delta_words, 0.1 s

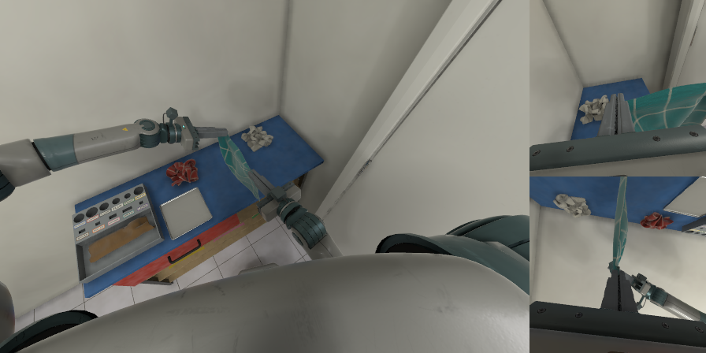R -39 535 339, -59 21 78, -80 -1 -60, 2. L -160 534 534, 79 42 45, 50 -1 -87, 2. Base. Head -12 58. Camera 1608, 0 85 53, 100 0 0

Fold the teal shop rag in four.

R right 1 up 1 near 2 tipaway 0 close 2 L right 2 up 1 near 6 ccw 1 close 2 B500500500
